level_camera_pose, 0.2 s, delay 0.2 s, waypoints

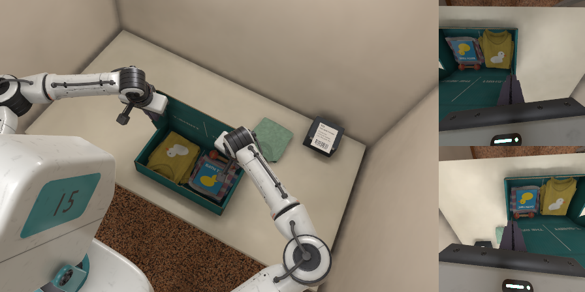R 157 947 449, 13 96 24, -79 -5 61, 3. L -107 943 601, 13 96 25, -95 4 32, 3. Base. Camera 1179, 9 88 47, 99 -11 0
R539737362513596524421495561003 L473736400513596525405504532003 B500500500

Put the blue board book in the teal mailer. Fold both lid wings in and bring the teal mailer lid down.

R535745354525586545418494557005 L468743393524586544408506539005
